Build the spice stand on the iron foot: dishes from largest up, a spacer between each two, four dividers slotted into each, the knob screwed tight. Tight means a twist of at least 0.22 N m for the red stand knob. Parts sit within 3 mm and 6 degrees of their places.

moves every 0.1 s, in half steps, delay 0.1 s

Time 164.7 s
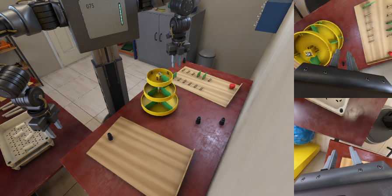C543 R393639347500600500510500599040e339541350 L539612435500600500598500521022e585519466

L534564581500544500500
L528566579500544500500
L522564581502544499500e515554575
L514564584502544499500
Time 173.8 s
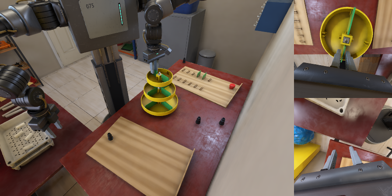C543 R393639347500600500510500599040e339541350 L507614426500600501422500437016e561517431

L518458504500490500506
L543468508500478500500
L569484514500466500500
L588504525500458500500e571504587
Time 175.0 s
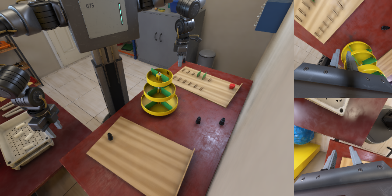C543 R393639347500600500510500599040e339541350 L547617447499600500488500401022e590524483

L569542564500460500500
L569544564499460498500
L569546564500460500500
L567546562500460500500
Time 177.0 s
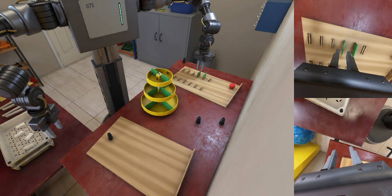C543 R393639347500600500510500599040e339541350 L594654491500600500574500432022e584544536

L497536500e504512485
L500542500e504518482
L501536502
L500522500
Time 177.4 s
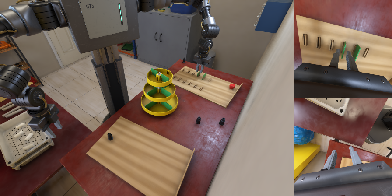C543 R393639347500600500510500599040e339541350 L594661491500600500574500433022e586547532

L499510498
hold
hold
L501500502498500501478
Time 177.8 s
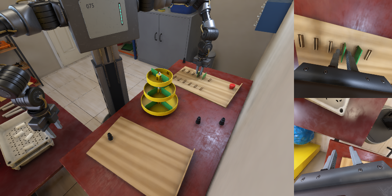C543 R393639347500600500510500599040e339541350 L594664491500600500574500433022e586548530

hold
hold
hold
hold
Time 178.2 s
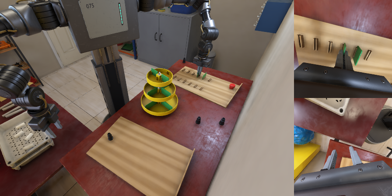C543 R393639347500600500510500599040e339541350 L594664491499600500574500433002e586548531

hold
L498486501
L497468500
L491446491
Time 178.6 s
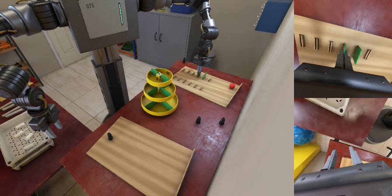C543 R393639347500600500510500599040e339541350 L594662491499600500574500433002e586547531

L480432480500502500500
L463430463
L446430446502504499500
L437436434502504499500
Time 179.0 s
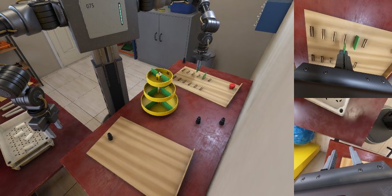C543 R393639347500600500510500599040e339541350 L588648485500600499574500432002e584544536

L433440432501504502500
L431442429501504502500
L432444431501504502500
L431442432501506502500e523480409
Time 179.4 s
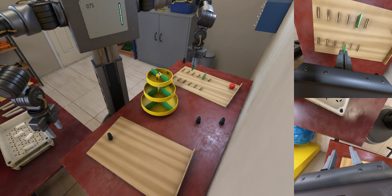C543 R393639347500600500510500599040e339541350 L573635470500600500571500430002e588543526

Re502498499 L431444432e519460400
L431444432500504500500e513442389
L430442434500506500500e503426384
L430440437e491430385
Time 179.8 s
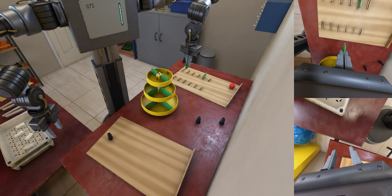C543 R393639347500600500510500599040e340541349 L559622455500600499569499427002e592535504

L430442437501504502500e481428388
L427444437501504502500e467422386
L424446436500504503500e457428393
L421452439500504503500e453442401
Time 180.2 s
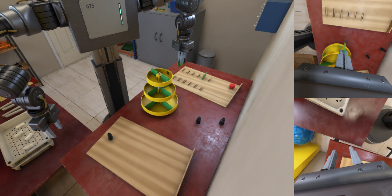C543 R393639347500600500510500599040e340541349 L543610441500600500567500425002e588518478

L417456439498504501500
L413464442
L412474440500502500500
L411486436501502502500
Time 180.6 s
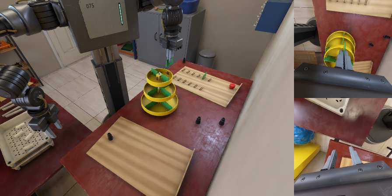C543 R393639347500600500510500599040e340541349 L525601428500600499565500424002e576507456

L413500435501504502500e427490410
L428514438e434502422
L445526448498502501500
L469528468
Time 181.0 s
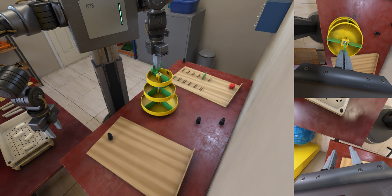C543 R393639347500600500510500599040e340541349 L508602414500600501563501423002e561505436

L489524485
L499514498
L501504502
hold
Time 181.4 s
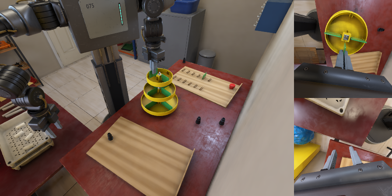C543 R393639347500600500510500599040e340541349 L505606411499600500563500423002e557509430

L500500500
hold
hold
hold
hold
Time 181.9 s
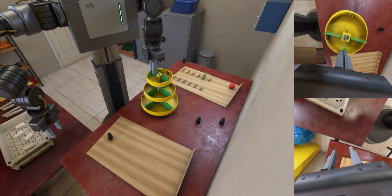C543 R393639347500600500510500599040e340541349 L505606411499600500563500423002e557509430

L500502500
L502504499
L502508499
L502510499
L500510500
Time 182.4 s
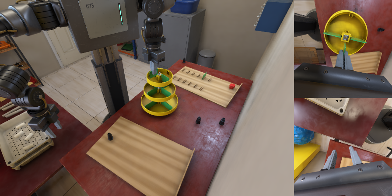C543 R393639347500600500510500599040e340541349 L506607411499600500563500423002e557510430

L500510500
L500510500
L500510500
L500510500
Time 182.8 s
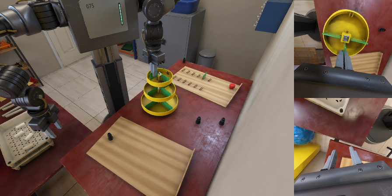C543 R393639347500600500510500599040e340541349 L506610411499600500563500423002e557512429

L500510500
L500512500
L500512500
L500510500
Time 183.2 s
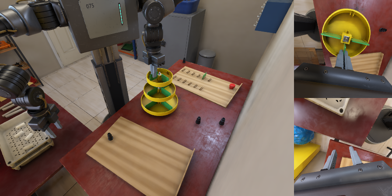C543 R393639347500600500510500599040e340541349 L506612411499600500563501423002e557514429

L500510500500502500500
L500510500
L500510500
L500506500500500500514
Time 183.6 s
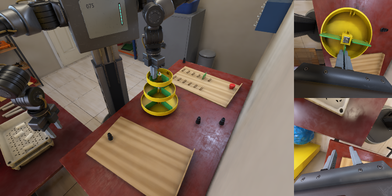C543 R393639347500600500510500599040e340541349 L506614411499600500563501422002e557516428

hold
L500500500
hold
hold
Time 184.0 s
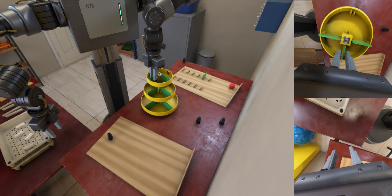C543 R393639347500600500510500599040e340541349 L506615411499600500563501422016e557517428

hold
L500486500
L501472502
L507462507500494500500
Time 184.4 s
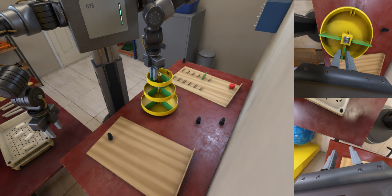C543 R393639347500600500510500599040e340541349 L506614411499600500563501422016e557516428

L518458514500486500506
L536464529500468500500e529464543
L553476543500450500500
L566490553500438500500
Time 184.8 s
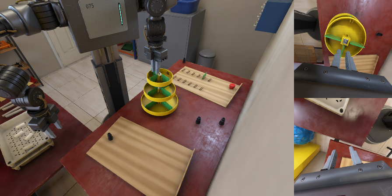C543 R393639347500600500510500599040e340541349 L510606414499600500572500431021e561509434

L573500556500434500500
L573512556500432500500
L570520553500432500500
L570528553502432499500e551524577
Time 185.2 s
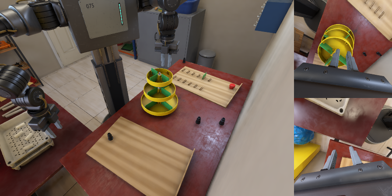C543 R393639347500600500510500599040e340541349 L524605426499600499596500472022e574509450

L569534551502432499500e546528578
L569538551500430500500e547538585
L569538551500432500500e541538587
L569540551500432500500e534538591
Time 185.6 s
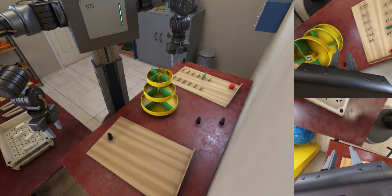C543 R393639347500600500510500599040e339541350 L539612437500600499597501524022e585516468

L571538550500432500500e527538594
L571538550500432500500
L569538551500432500500
L570540553502432499500
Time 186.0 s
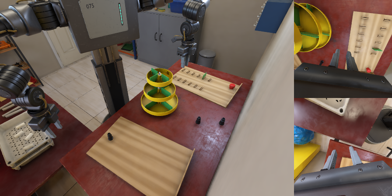C543 R393639347500600500510500599040e339541349 L555621448499600499572501569022e591525489

L571538550502434499500
L572540552500432500500
L569540551499432498500
L569542551499432498500e490538574
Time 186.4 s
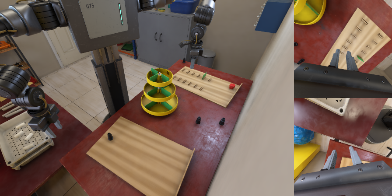C543 R393639347500600500510500599040e339541350 L570630460499600500528501596022e592533510

L571542550500432500500e489536567
L572542552500432500500
L571542550502432499500
L568542549500434500500
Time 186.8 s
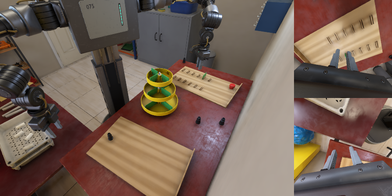C543 R393639347500600500510500599040e339541350 L585639471500600499477500597022e589540524

L564544547500436500500
L554542540499446498500
L541538529499460498500
L526532518502476499500
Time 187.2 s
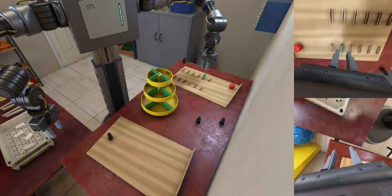C543 R393639347500600500510500599040e339541350 L599649481499600500435500576022e587543529

L513524508502488499500
L504512502
hold
L500500500
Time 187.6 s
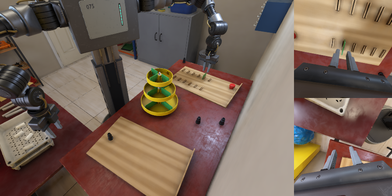C543 R393639347500600500510500599040e339541350 L603654484500600500426500567022e587545528

L500500500
hold
hold
L499510498
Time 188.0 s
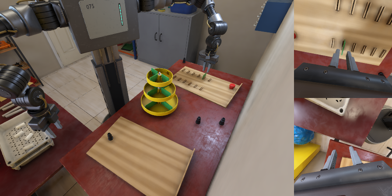C543 R393639347500600500510500599040e339541350 L603654484500600500426500567022e587545528

L497520500498498501500
L498534501
L500540500500500500500e503518483
L502534499e502518486
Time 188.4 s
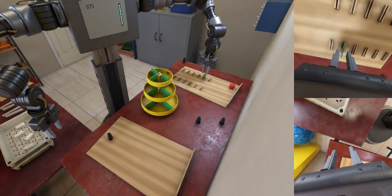C543 R393639347500600500510500599040e339541350 L603660484500600500426500567022e588546526

L500524500e502514489
hold
hold
hold
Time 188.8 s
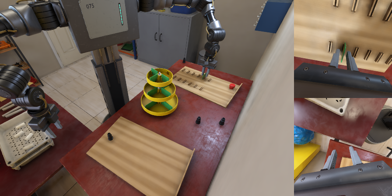C543 R393639347500600500510500599040e339541349 L603664484500600500426500567022e589549523

L498500501500500500478
hold
hold
L500500500
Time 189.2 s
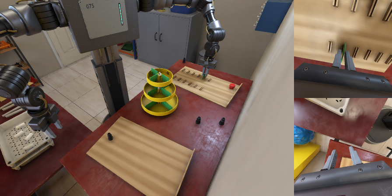C543 R393639347500600500510500599040e340541349 L603664484500600500426500567004e588549523

hold
hold
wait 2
L500488500
L499472498
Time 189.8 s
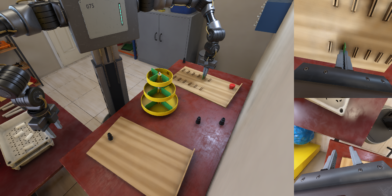C543 R393639347500600500510500599040e339541349 L603664484500600500426500567002e588549523

L494452495
L482440489
L462436475500502500500
L445434461500504500500
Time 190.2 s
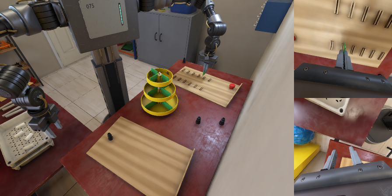C543 R393639347500600500510500599040e340541349 L600653482500600500426500567002e587546528

L433438452501504502500
L428442448501504502500
L430446447501504502500
L430444447500504500500
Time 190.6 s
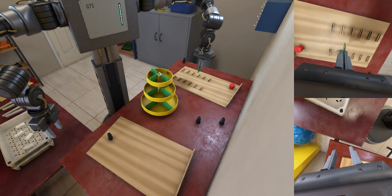C543 R393639347500600500510500599040e340541349 L585639472500600500428501569002e588543527

L426446450501506502500e517480441
L425446448501506502500e514474431
L424446446501504502500e513460419
L426448445501504502500e509448407
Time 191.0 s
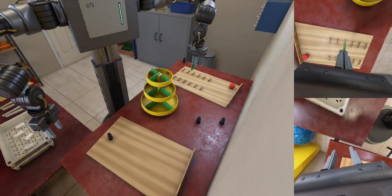C543 R393639347500600500510500599040e340540349 L570627460500600499430501572002e591539515

L427448447501504502500e500434398
L425448448500504500500e492434394
L425450448500504500500e484440396
L425452448501506502500e480448401
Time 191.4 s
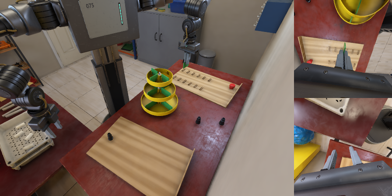C543 R393639347500600500510500599040e340541349 L554616448501600500433501574002e591526493

L424452446e469450399
L424458444500504503500e460452401
L421468442500504500500
L421476442500504500500
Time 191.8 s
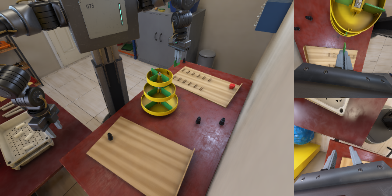C543 R393639347500600500510500599040e340541349 L538606436500600500435500576002e585515471

L428490446500504503500
L443500455500504503500
L463508473
L479512485
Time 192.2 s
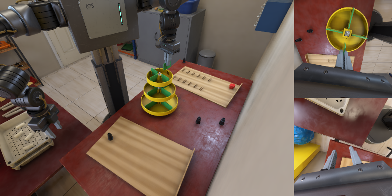C543 R393639347500600500510500599040e340541349 L523605425500600500437500578002e575511451

L494508495
L499502498
hold
hold
hold
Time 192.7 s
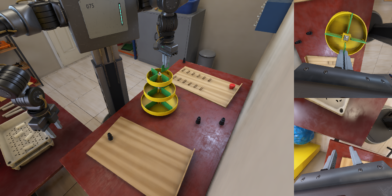C543 R393639347500600500510500599040e340541349 L522606424500600500437500578002e573512447

L501502502
L501504504
L501508504
L500510503
L500510500
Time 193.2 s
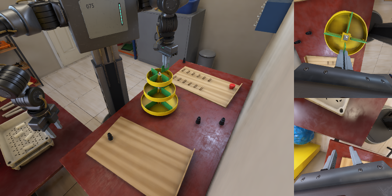C543 R393639347500600500510500599040e339541349 L522607425500600500437500578002e573513447

L500510500499498498500
L500510500
L500510500500500500500
L500510500
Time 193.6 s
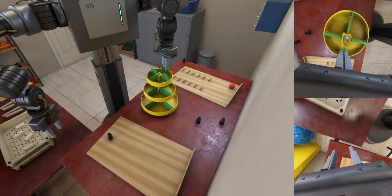C543 R393639347500600500510500599040e339541349 L522609425500600500437500577002e573515446

L501512502
L500510500
L500510500
L500510500500502500500e496502495
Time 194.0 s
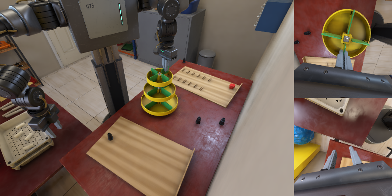C543 R393639347500600500510500599040e339541349 L522612425500600500437500577002e573517445

L500510500
L500510500
L501510502
L501506502500502500514
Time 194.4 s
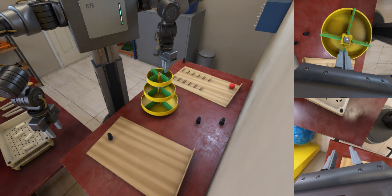C543 R393639347500600500510500599040e340541349 L522614425500600500437500578002e573518444

hold
L500500500
hold
hold
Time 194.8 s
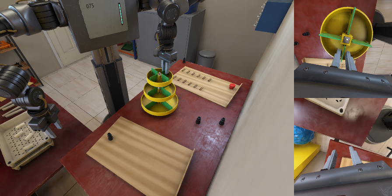C543 R393639347500600500510500599040e340541349 L522615425500600500438500579016e573519444

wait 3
L500486500
L501470502
L511460505500496500500
L525458507500492500540
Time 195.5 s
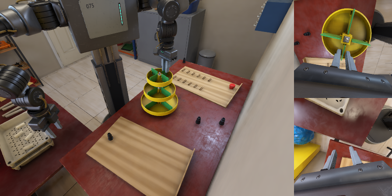C543 R393639347500600500510500599040e340541349 L522612425500600500438500579016e573516445

L555472514500484500540
L584490521500476500540
L601506523500470500540
L606516524500466500526e542520595
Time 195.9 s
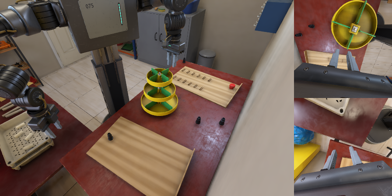C543 R392639347500600500510500599040e339541349 L533606427500600500429500571031e580513459

L605528525500466500500
L602534522500468500500
L600540522502468499500
L598544520500468497500
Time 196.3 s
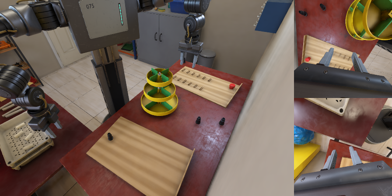C543 R393639347500600500510500599040e339541350 L556611433499600500414499551057e588520479

L600546519499468498500e512532551
L600544519499466498500e510528547
L597544518499468498500e506526535
L598546520499468498500
